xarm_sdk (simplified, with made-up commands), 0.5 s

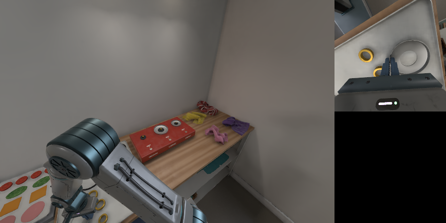R 359 318 19, 0 0 -100, 32 95 0, 4. Base. Camera 1 104 710, 74 -44 -51, -51 -86 0
arm.set_servo_cartesian([359.4, 318.4, 19.1, -179.9, 0.1, 161.4])
arm.set_gripper_position(28)
base.move(0.0, 0.0, 0.0)

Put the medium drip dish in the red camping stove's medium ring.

arm.set_servo_cartesian([387.4, 277.6, 69.5, -179.9, 0.1, 161.4])
arm.set_gripper_position(0)
